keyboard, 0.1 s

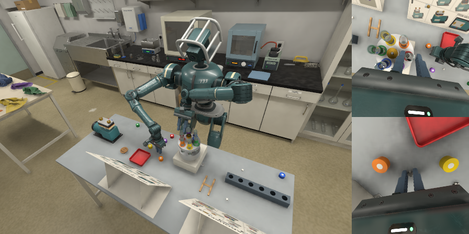R -192 930 787, -1 100 0, -76 -1 65, 15. L -22 686 737, -23 88 -41, -87 1 50, 28. Base. Camera 943, -5 63 78, 100 8 0

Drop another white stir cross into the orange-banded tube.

R> d1 r15 s1 x2 L> d2 r12 s3 i1 l1
